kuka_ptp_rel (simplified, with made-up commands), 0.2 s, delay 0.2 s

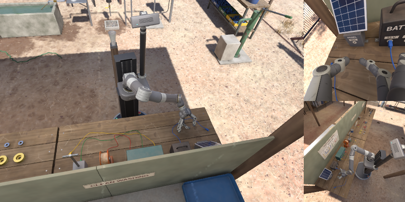R joints 2 61 64 117 70 -76 73, 580 427 143, 74 27 -62, 4 -93 -36, 27, tips 0 -26 175, 30 124 158, 0 24 178, -30 123 158. Torso joints 844. Camera 1230 -258 1554, -57 24 -79, 32 94 6

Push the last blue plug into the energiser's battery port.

PTP_REL {A1 -4.72, A2 -0.97, A3 -2.10, A4 -8.60, A5 7.51, A6 11.10, A7 -18.75}
GRIP(27.9)
